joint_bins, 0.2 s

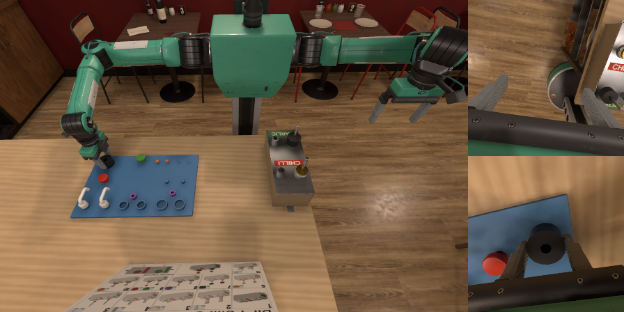R joints 116 92 -124 102 -93 82 -78, 444 -606 34, 0 0 -100, -100 3 0, 53. L joints 118 67 -91 104 -72 111 -139, 501 399 317, 0 0 -100, 0 -100 0, 110. Torso joints 604. Base. Camera 987 -64 758, -62 -1 -79, -1 100 -1

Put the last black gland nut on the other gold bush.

130 128 134 132 130 137 126 99 128 128 128 128 128 128 128 255 128 128 128 128
